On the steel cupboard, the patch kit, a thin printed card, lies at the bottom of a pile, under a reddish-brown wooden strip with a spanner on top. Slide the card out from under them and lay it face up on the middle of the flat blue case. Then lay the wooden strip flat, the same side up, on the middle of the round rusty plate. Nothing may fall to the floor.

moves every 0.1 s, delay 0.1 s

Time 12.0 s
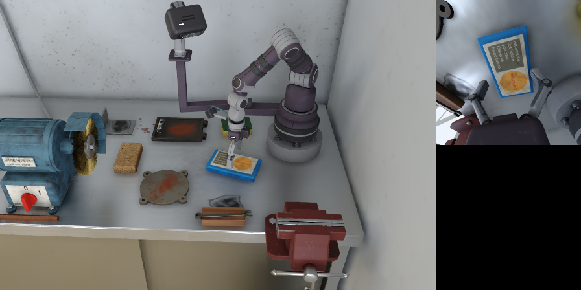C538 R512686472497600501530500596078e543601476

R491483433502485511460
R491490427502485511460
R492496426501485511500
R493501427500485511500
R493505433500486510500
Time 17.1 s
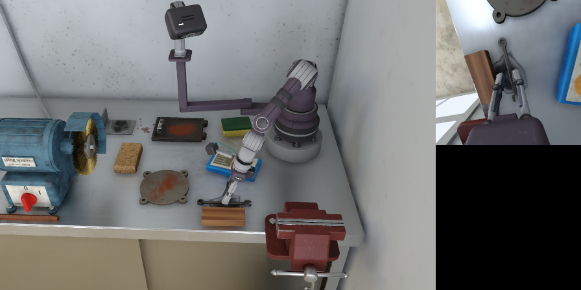C538 R506689437466594500502500600022e550615461

R498489468501499510500
R498499469500499509500
R498505475500499508500
R499506484
hold
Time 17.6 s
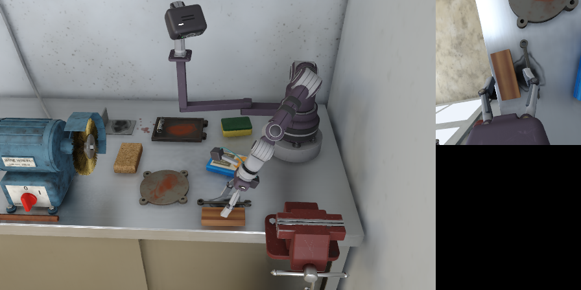C538 R505687427456590501501499600056e552620459

hold
hold
hold
R501506499
R502512499
R502515500
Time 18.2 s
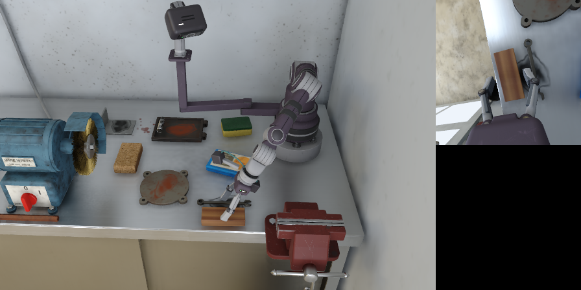C538 R505689425455589501501500600056e552623458

R501515500
R500511500
R500508500
hold
hold
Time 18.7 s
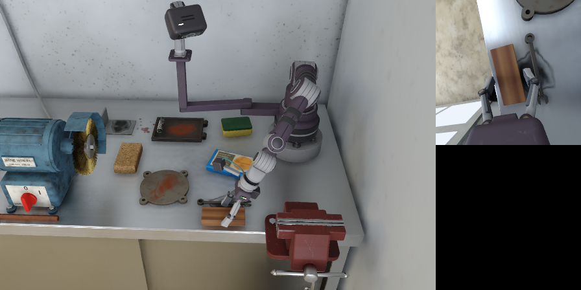C538 R506693425455589501501500600056e552625457

hold
R500500500500500500481
hold
hold
hold
hold
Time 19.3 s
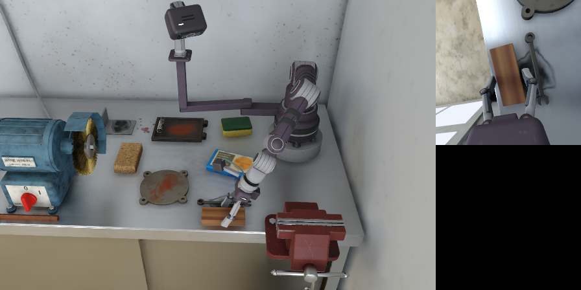C538 R506694425455589501501500600049e552626457

hold
R500499500
R499491501500500500492
R495483504500501500500
R483478512500502500500
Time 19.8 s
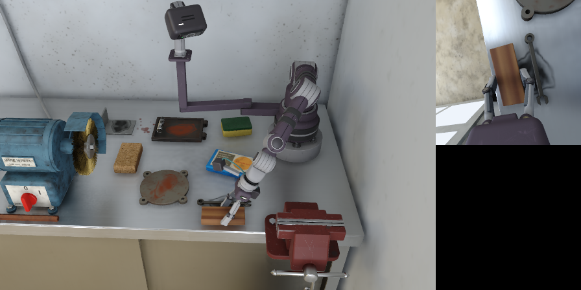C538 R506693426455589501501500600044e552625457

R468479522500504500500
R454483531500504500500
R445489538500505500500
R441494541500505501500
R439498543500505501500
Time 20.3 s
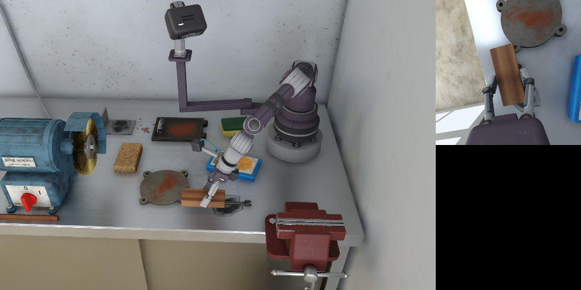C538 R491686436455589503506500600044e545620460

R442501541500505501500
R447503537500505500500
R456507531500504500500
R464510525500503500500
R477514517500502501500
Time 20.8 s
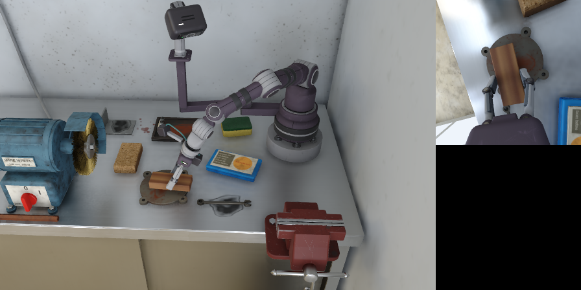C538 R469687450456589506512500599044e530625467

R487515509
R495512503
R498508501
hold
R500502500
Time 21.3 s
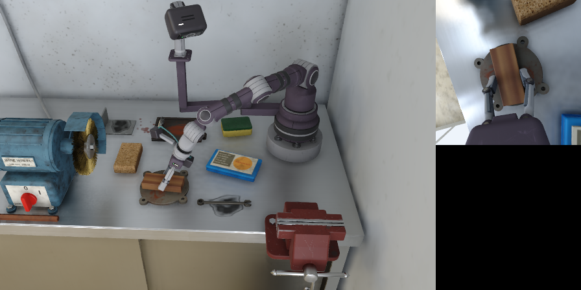C538 R465692454455589506514500599044e525631470

hold
hold
R500500500500500500516
hold
hold
hold
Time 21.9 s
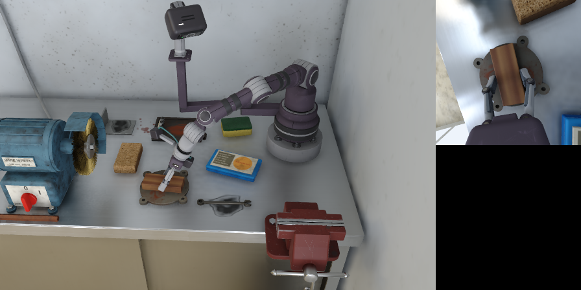C538 R465692454455589506514500599052e525631470

hold
hold
R500499500
R500493500
R501484500500500500532
R503472502
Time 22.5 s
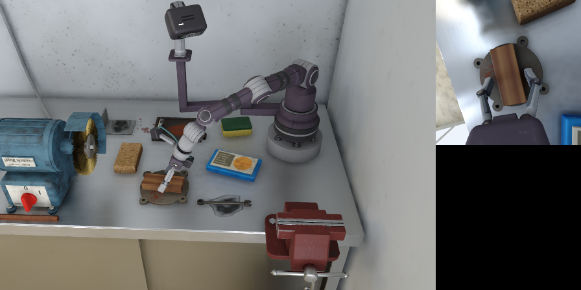C538 R464691454455589506514500599060e525630470

R506463503
R509458505
R512456506
R513459506
R512465506
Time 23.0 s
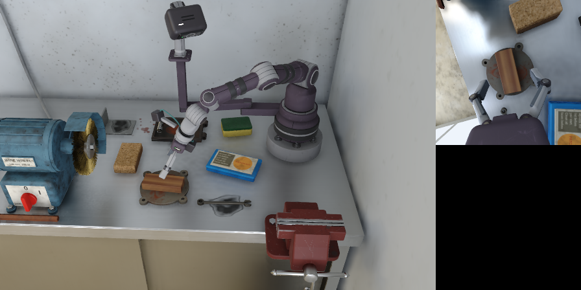C538 R467676455455589506514500599087e531617470

R508477505
hold
R502496501
hold
hold
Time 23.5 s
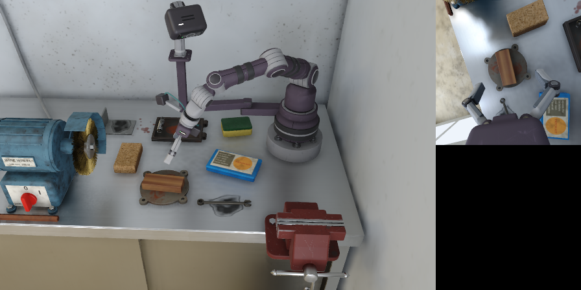C538 R470668457455589506514500599092e533613471

hold
hold
hold
hold
hold
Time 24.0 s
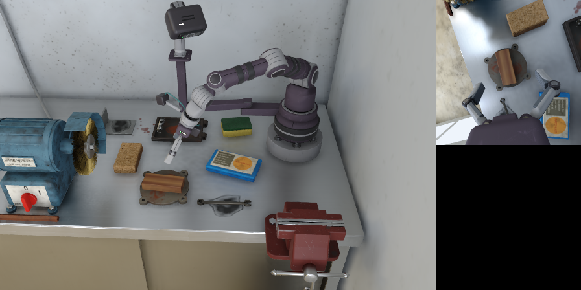C538 R470668457455589506514500599092e533613471

hold
hold
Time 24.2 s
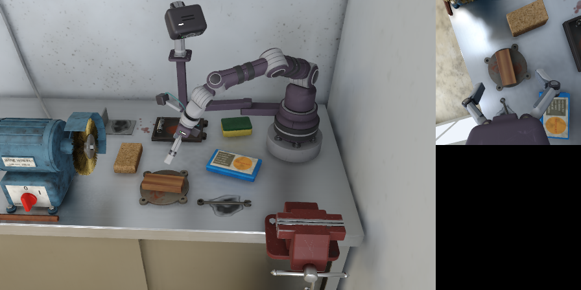C538 R470668457455589506514500599092e533613471

hold
hold
hold
hold
hold
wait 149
done
